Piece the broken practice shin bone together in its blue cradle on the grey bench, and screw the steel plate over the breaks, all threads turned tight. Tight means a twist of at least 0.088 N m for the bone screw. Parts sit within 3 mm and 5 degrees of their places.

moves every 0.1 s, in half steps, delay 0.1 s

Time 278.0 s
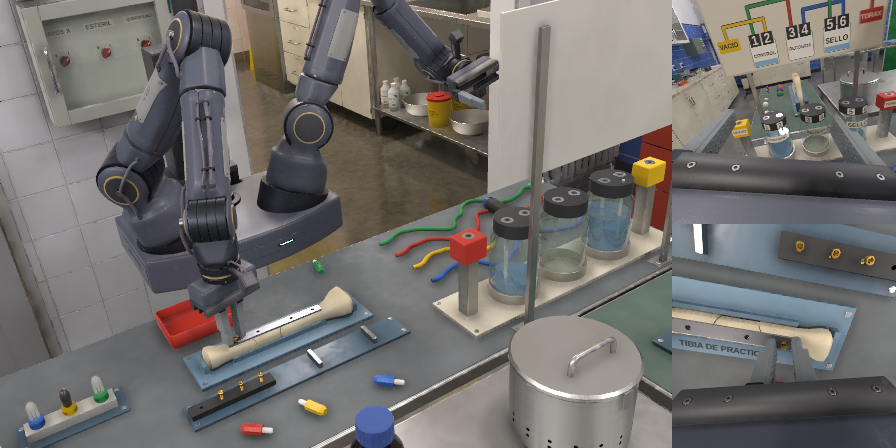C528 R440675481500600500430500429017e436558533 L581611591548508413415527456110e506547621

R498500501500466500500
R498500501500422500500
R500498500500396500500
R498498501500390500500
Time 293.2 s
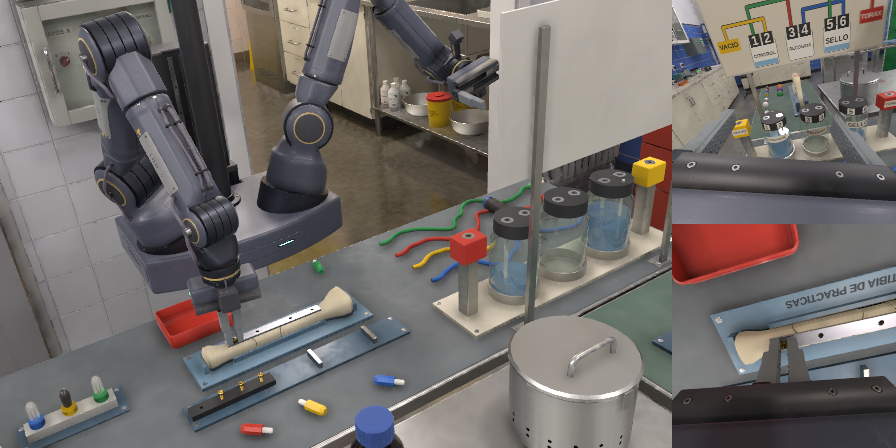C528 R440676481500600500597500526008e409552513 L581611591548508413415527456110e506547621

R496498502500620500500
R498500501500616500500
R498500501500616500500
R498498501500618500500
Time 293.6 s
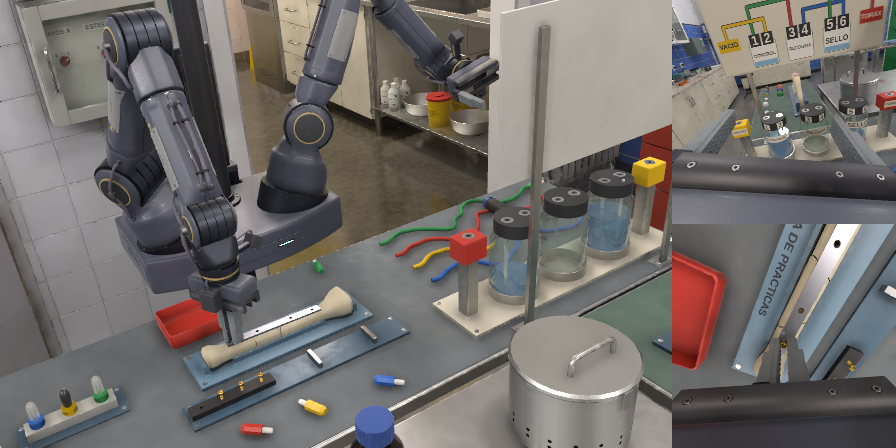C528 R440676481500600500581500441008e417552519 L580611591548508413415527456110e506547621

R496498502500618500500
R496500502500616500500
R496500502500610500500
R498498501500568500500
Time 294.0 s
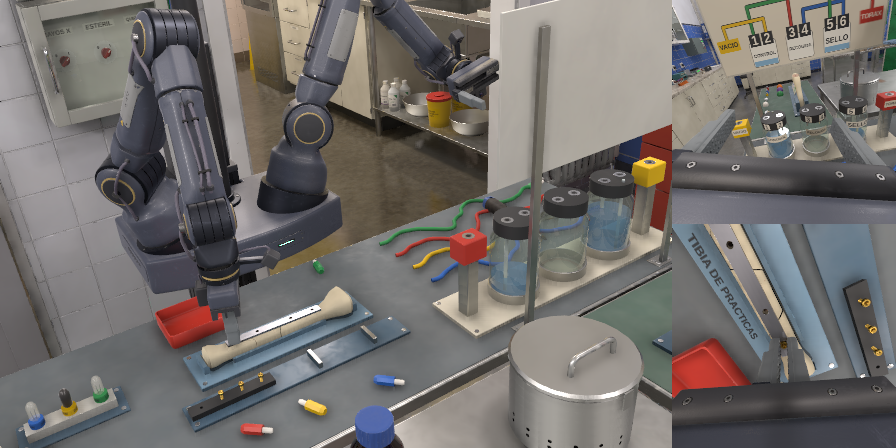C528 R440676481500600500505500400008e426554526 L581611591548508413415527456110e506547621

hold
hold
hold
R497500499500500500512
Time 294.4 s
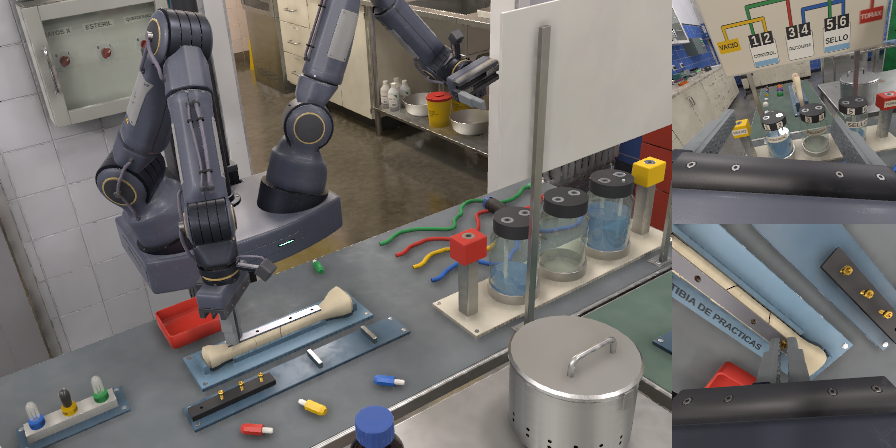C528 R440676481500600500475500403008e430555528 L580611591548508413415527456110e506547621

hold
R496498502
R496498502
hold
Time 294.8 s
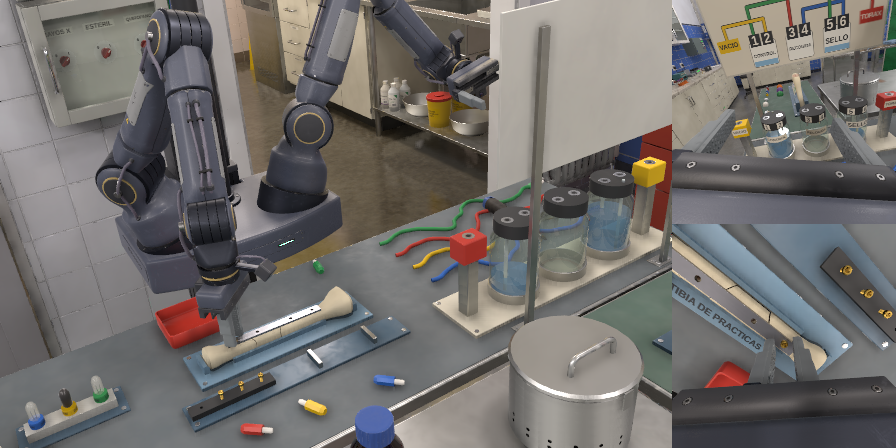C528 R440676481500600500475500403020e430555528 L581611591548508413415527456110e506547621

hold
R498486496500488500500
R497460488500464500500
R496450473499436498500
R495460458500412500500
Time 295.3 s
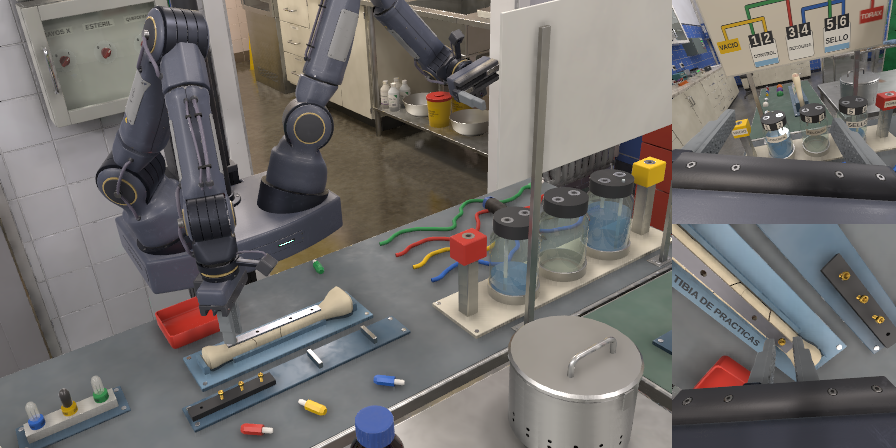C528 R440672480500600500487500401020e427553528 L581611591548508413415527456110e506547621

R493478450498400501500
R494490447498392501500
R495496449500392500500
R496498451500394500500
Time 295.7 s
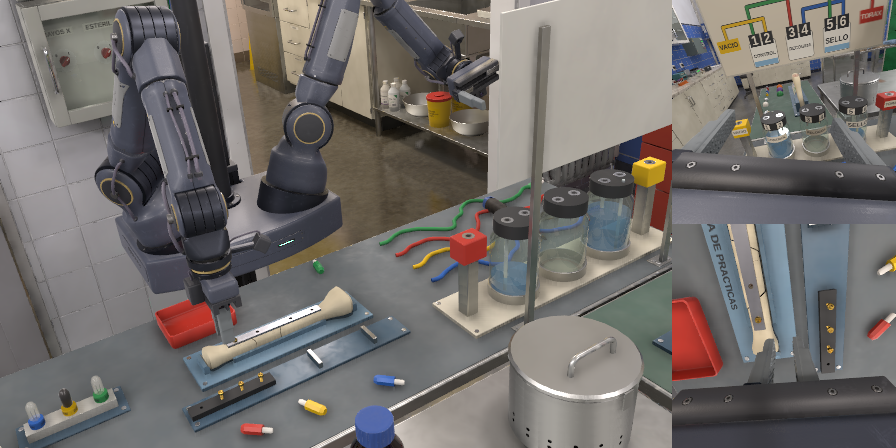C528 R439666471500600499547500412020e418552520 L581611591548508413415527456110e506547621

R496500451500394500500
R496502451500392500500
R495510453500396500500
R496522455500400500500
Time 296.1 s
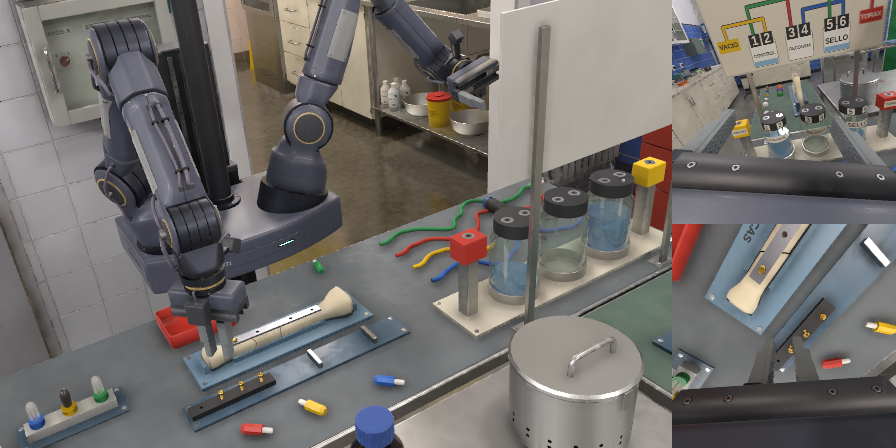C528 R439667459500600500598500481020e410555510 L580611591548508413415527456110e506547621

R497532466500414500500
R497540479500434500500
R497534490498458501500
R498516496497482499500
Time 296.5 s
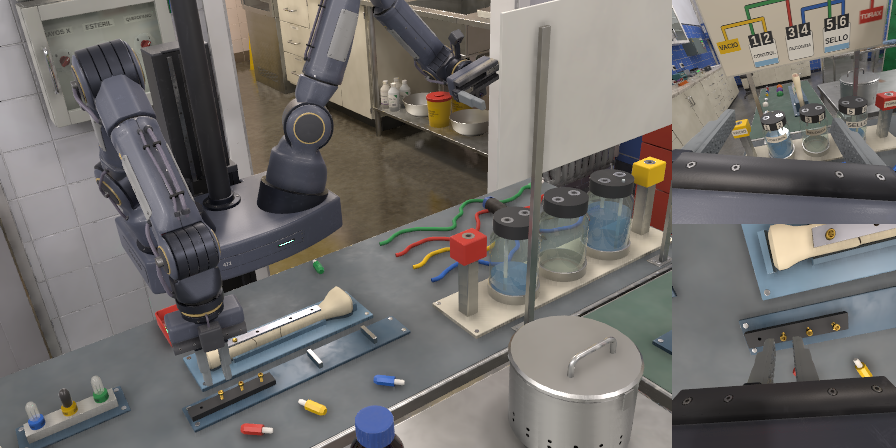C528 R438673451500600500590500544020e407561500 L580611591548508413415527456110e506547621

hold
R496498502500500500500
hold
hold
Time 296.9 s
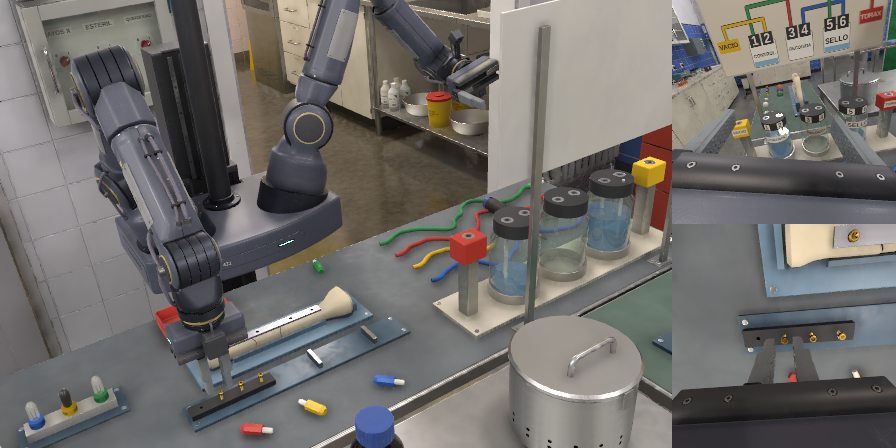C528 R438675451500600499586501551020e407562498 L580611591548508413415527456110e506547621

R499506503
R499514503502500499500
R498516501
R500512500
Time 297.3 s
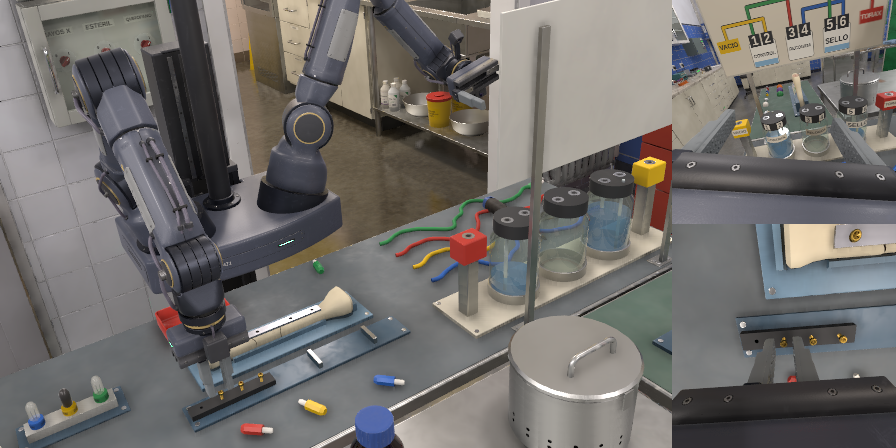C528 R438677451500600500586500551020e408563498 L580611591548508413415527456110e506547621

hold
R498500501
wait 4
R498498501
hold
hold
R498498501500500500480
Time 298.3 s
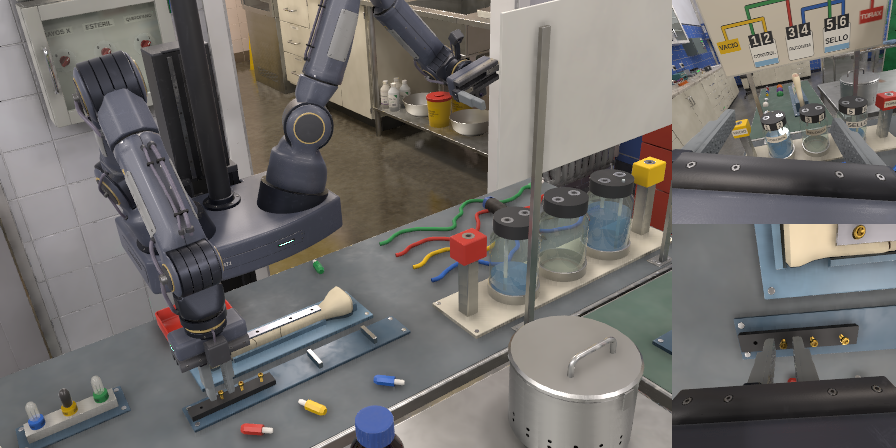C528 R438679451500600500586500551020e408564497 L580611591548508413415527456110e506547621

hold
R498500501
hold
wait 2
R496486502499494498500
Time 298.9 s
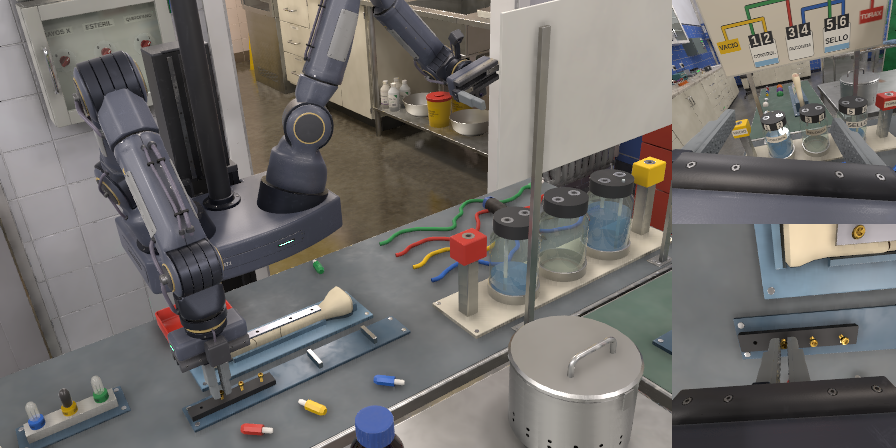C528 R438678451500600500586500551008e408564497 L580611591548508413415527456110e506547621

R496462502499484498500
R505446511500458500500
R518446527500424500500
R527460542500400500500
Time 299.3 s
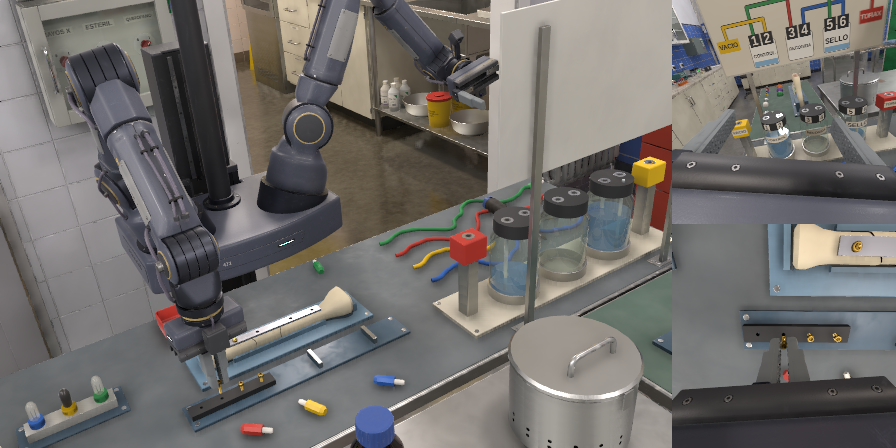C528 R438673451500600500581500559008e405561499 L580611591548508413415527456110e506547621

R535482554500390500500
R537496558498386501500
R536500556500388500500e499496503
R536500556500384500500
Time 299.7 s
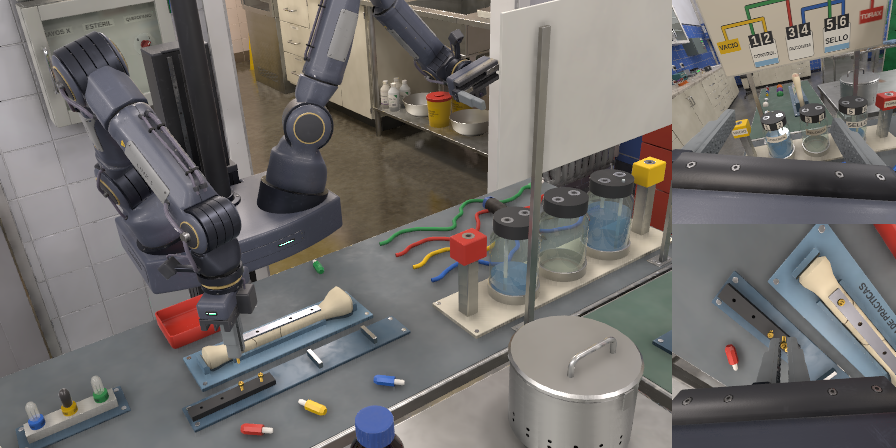C528 R446667462500600499508501600008e401558502 L580611591548508413415527456110e506547621

R533500553500386500500
R533498553500384500500
R534498552500384500500
R534500552500386500500
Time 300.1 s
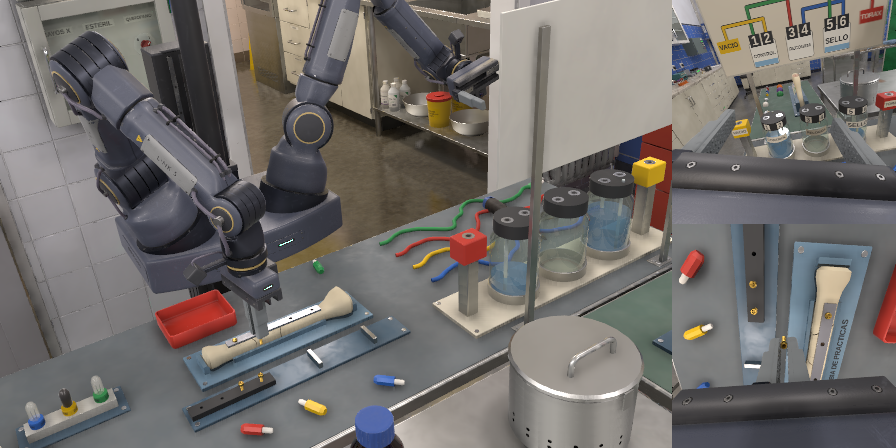C528 R454667473500600500429500571008e400558501 L580611591548508413415527456110e506547621

R533500553500386500500
R535498554500386500500
R536500556500386500500
R538500559500388500500
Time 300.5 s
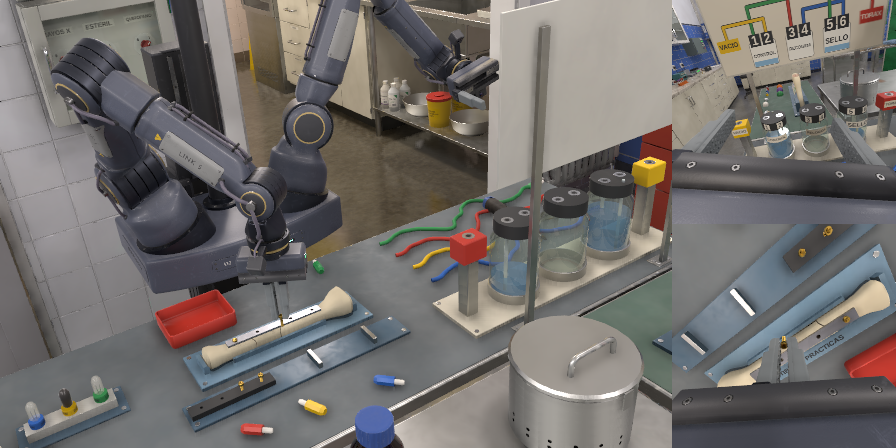C528 R462667485500600499400500492008e402560499 L580611591548508413415527456110e506547621

R537498558500398500500
R533504553502412499500
R525516543502432499500
R515518526500458500500
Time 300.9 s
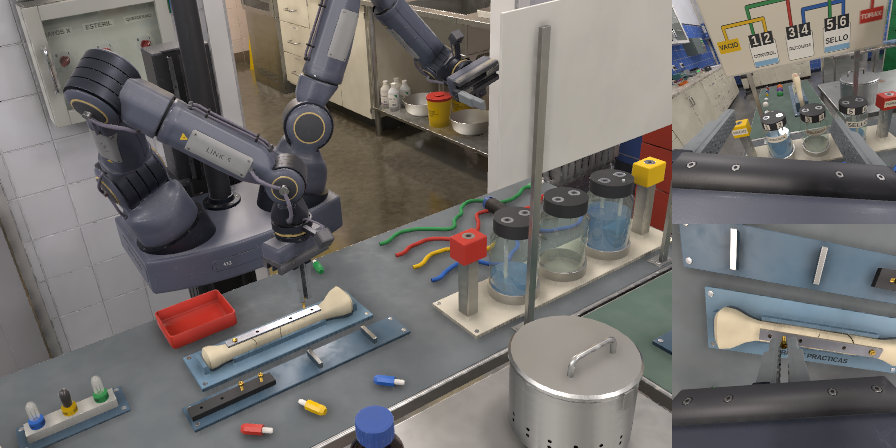C528 R471667497500600500435500424008e406564496 L581611591548508413415527456110e506547621

R505510511499480498500
hold
R497498499
hold
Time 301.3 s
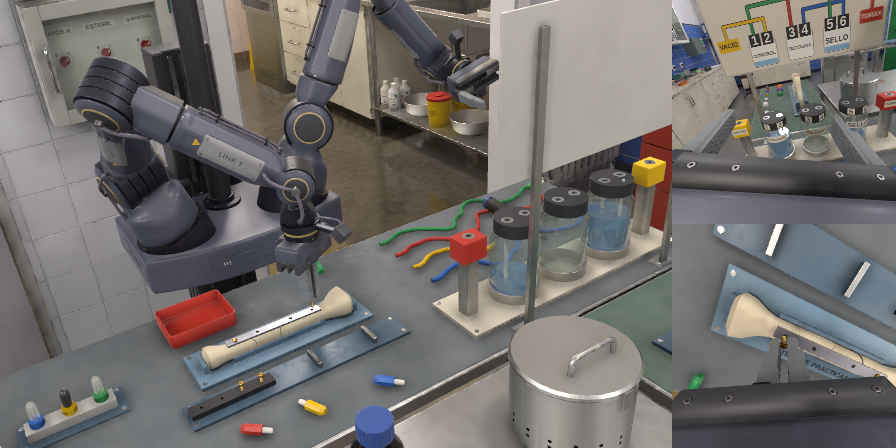C528 R473670500501600500451500413008e409567495 L581611591548508413415527456110e506547621

hold
R497502499501500502500
R497504499
R497506499
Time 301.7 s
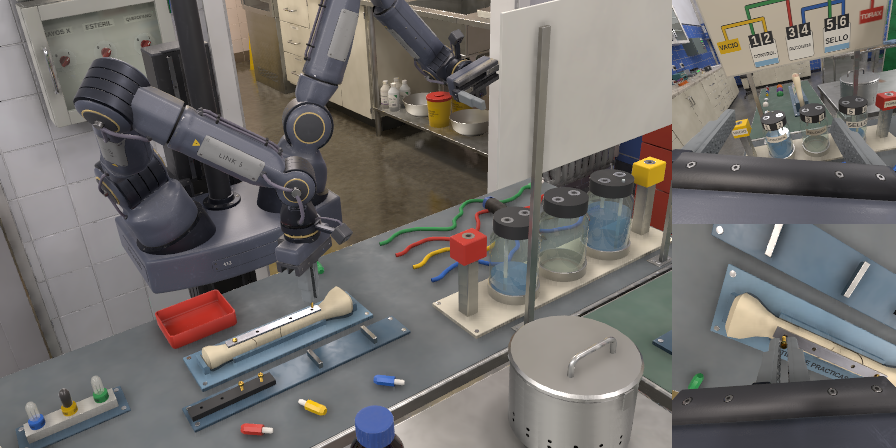C528 R473670500500600500451500413008e409567494 L581611591548508413415527456110e506547621

R496506502
hold
R497504504
R498506501
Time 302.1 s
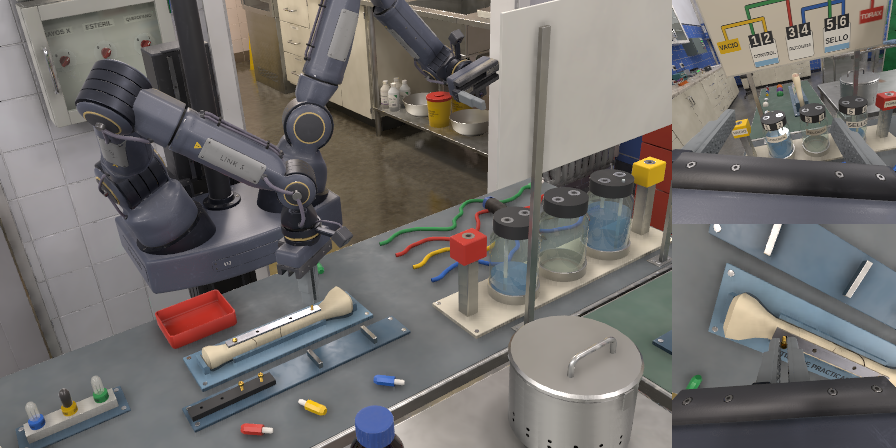C528 R473672500500600500451500413008e410568494 L581611591548508413415527456110e506547621

R498510501
R498510501
R496510502
R498508501
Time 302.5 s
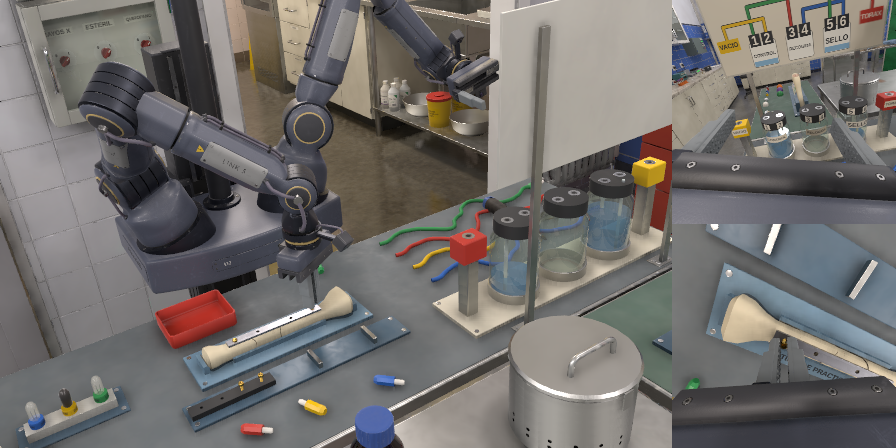C528 R473674500500600500451500413008e411568494 L581611591548508413415527456110e506547621

R498506501
R498498501
hold
hold
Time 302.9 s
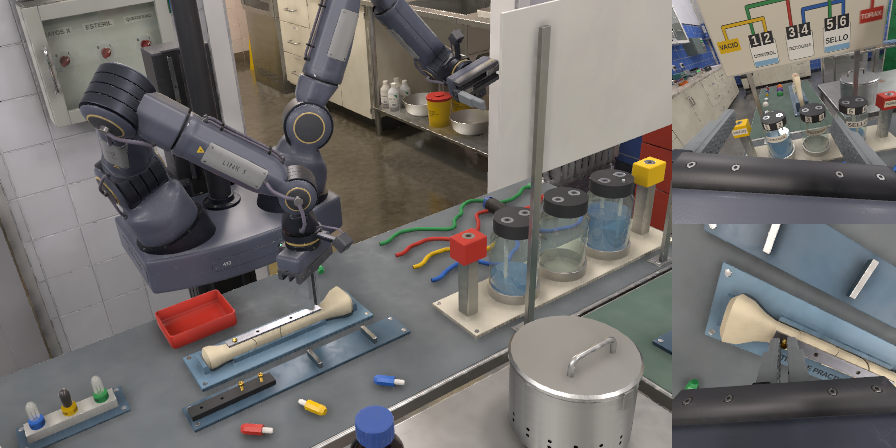C528 R473674500500600500451500413008e411569494 L581611591548508413415527456110e506547621

hold
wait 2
R498500501500546500500
R498500501500594500500
R498500501500612500500
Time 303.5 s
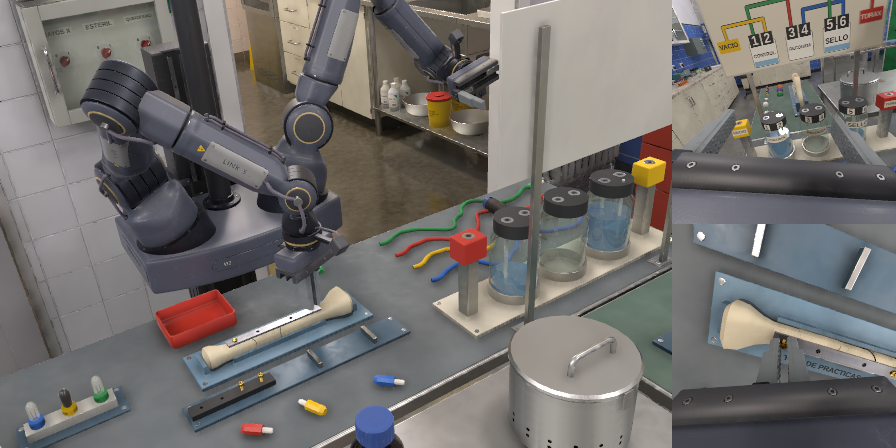C528 R473674500500600500432500427008e411568494 L580611591548508413415527456110e506547621

R498500501500610500500
R498500501499612498500
R496500502497610499500
R497500499500610500500
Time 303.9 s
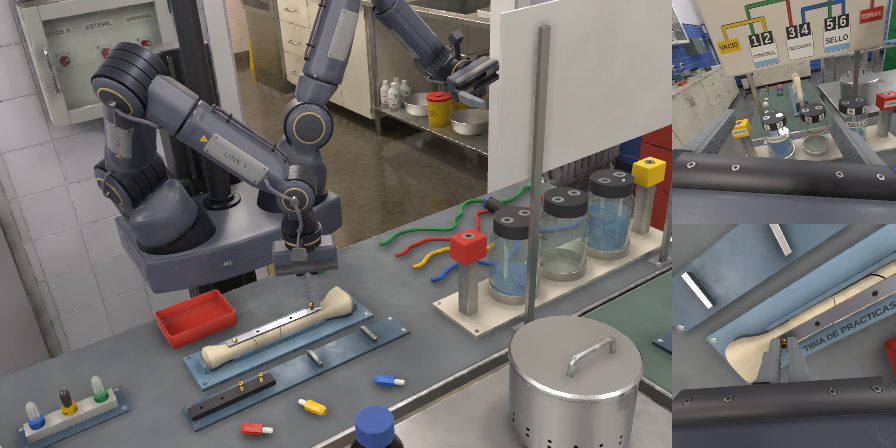C528 R473674501500600500400500502008e415563501 L581611591548508413415527456110e506547621

R497500499500610500500
R497500499500612500500
R498500501500610500500
R498500501500614500500
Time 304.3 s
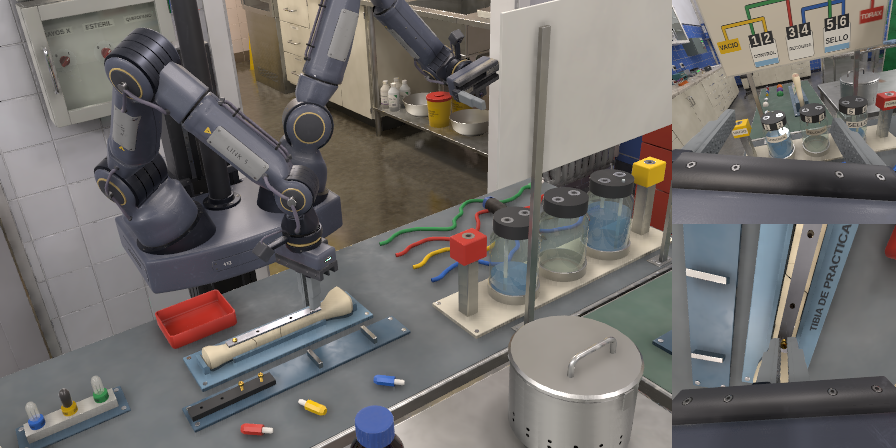C528 R473674500500600500433500575008e419560508 L581611591548508413415527456110e506547621

R497500499499614498500
R496500500499612498500
R496500500500612500500
R496500500500612500500
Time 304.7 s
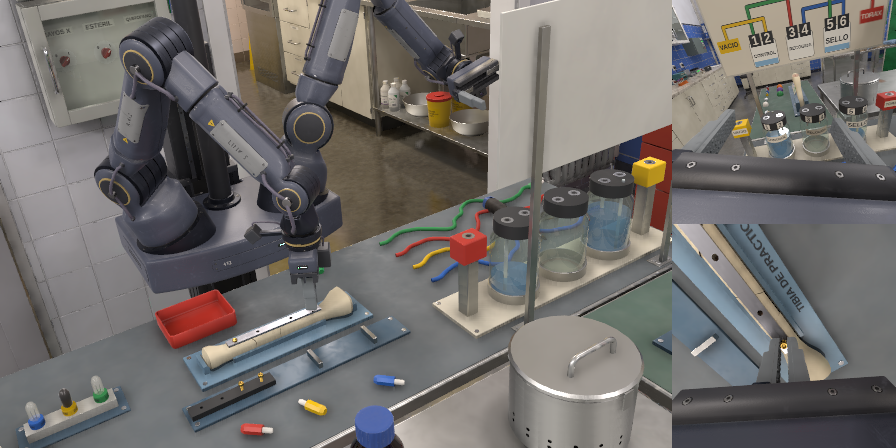C528 R473674500500600500511500599008e423557515 L581611591548508413415527456110e506547621

R497500499500612500500e529494546
R498500501500612500500
R498500501498612501500
R496500502498610501500
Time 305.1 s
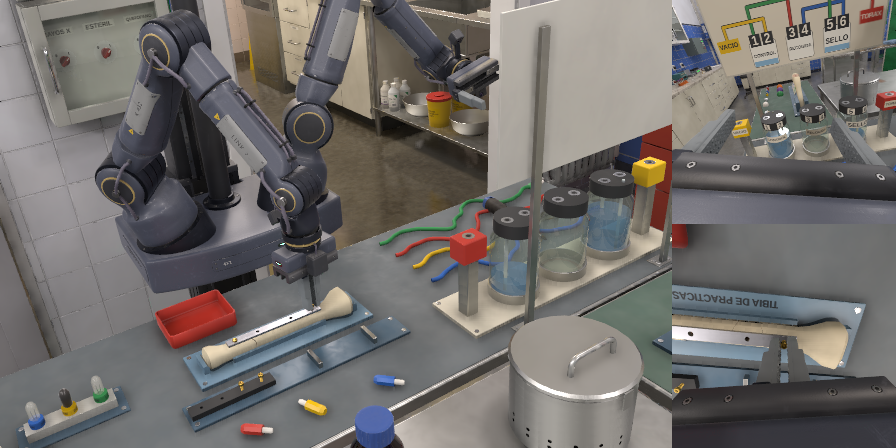C528 R473674500500600500581500558008e429556524 L581611591548508413415527456110e506547621

R496500500500614500500
R496500500499610498500
R496500502500612500500
R496500502500608500500
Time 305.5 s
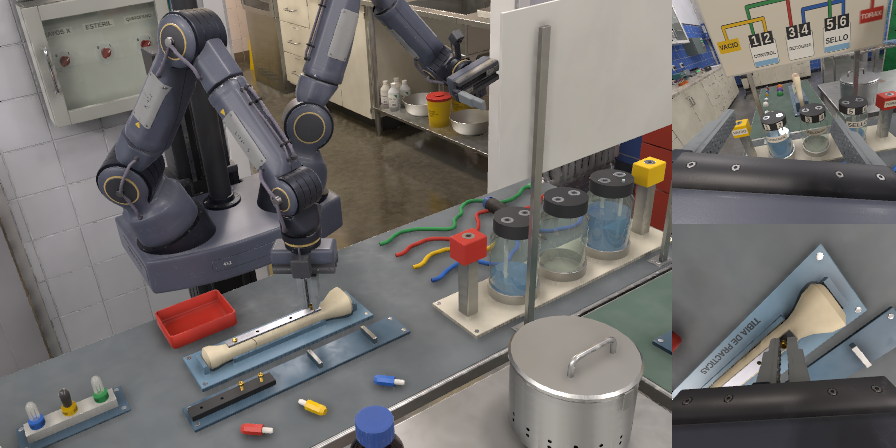C528 R473675500500600500597500477008e434556533 L581611591548508413415527456110e506547621

R496500502500608500500
R496500502498610501500
R496500502498610501500
R496500502500610500500
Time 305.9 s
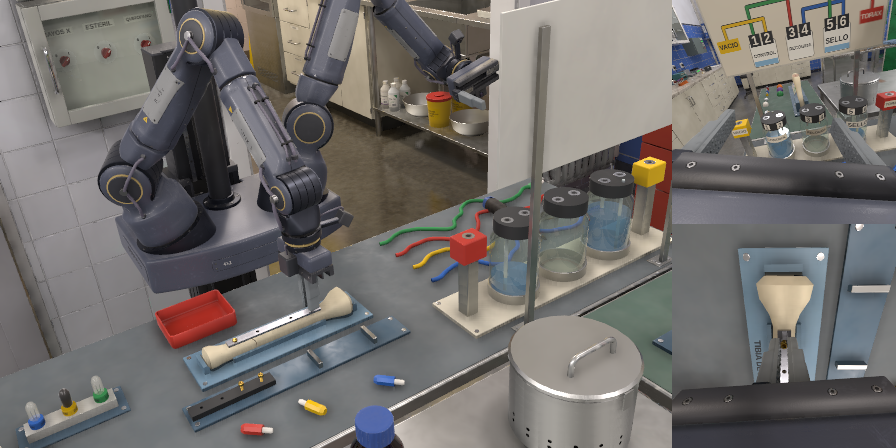C528 R473675500500600500549500413008e440558542 L581611591548508413415527456110e506547621

R496500502500612500500
R496500502500614500500
R498500501500602500500
R498500501500562500500
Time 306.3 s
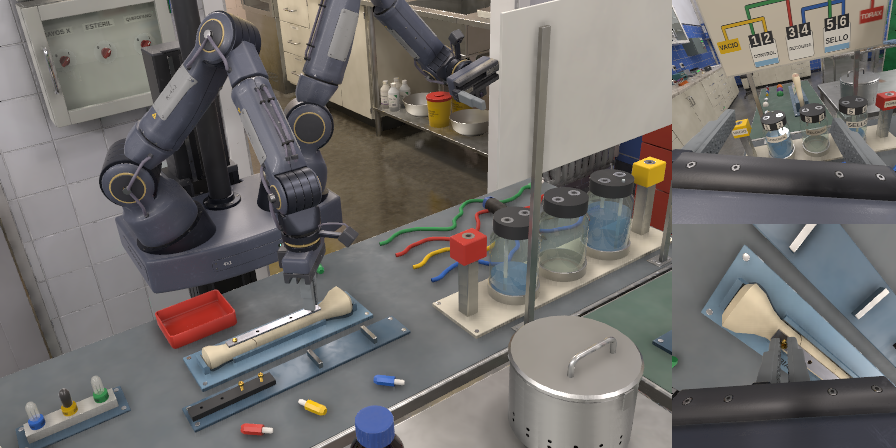C528 R473675500500600500468500405008e446563551 L581611591548508413415527456110e506547621

R497500499498524501500
hold
hold
R497500499500500500510
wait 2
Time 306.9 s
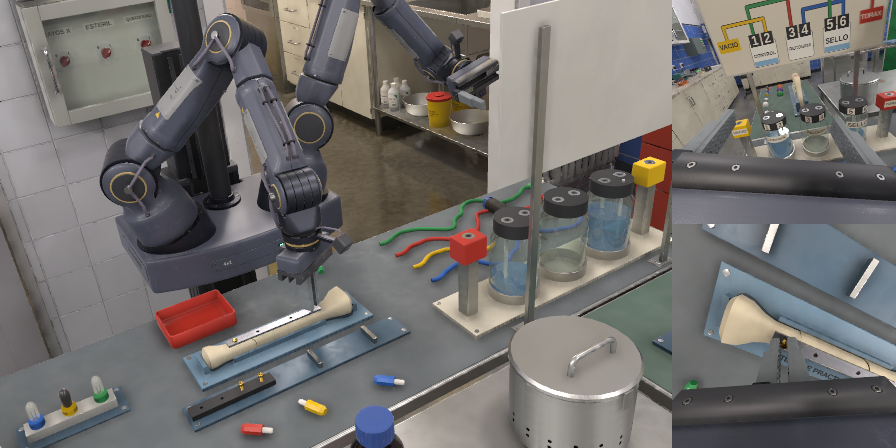C528 R473675500499600500451500413008e448565554 L581611591548508413415527456110e506547621

hold
hold
hold
R496498502499492498500
